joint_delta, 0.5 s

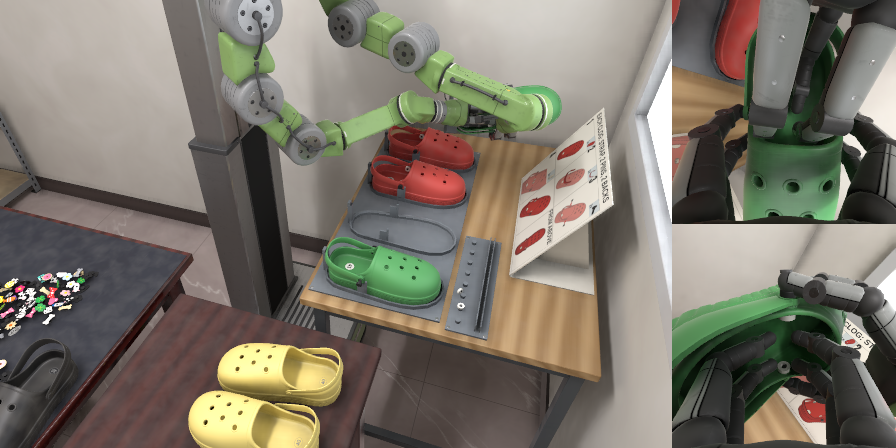R joints -52 -3 25 71 -37 -28 110, 531 250 225, 80 54 -24, 58 -62 53, 16, tips 18 -16 146, 18 16 147, -18 16 146, -18 -16 147. L joints -16 33 35 13 10 -149 6, 552 254 231, -27 82 -50, -28 43 86, 110, tips 19 74 143, 18 -52 151, -18 -43 148, -18 64 143. Torso joints 792. Base. Camera 571 -1011 898, -28 70 -66, 94 34 -3

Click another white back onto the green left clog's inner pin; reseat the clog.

R495500505503507490498506t501496502i500502500m500502501r500499500 L500500501500500499501485t500444502i500574476m501564470r501419478 B500500500
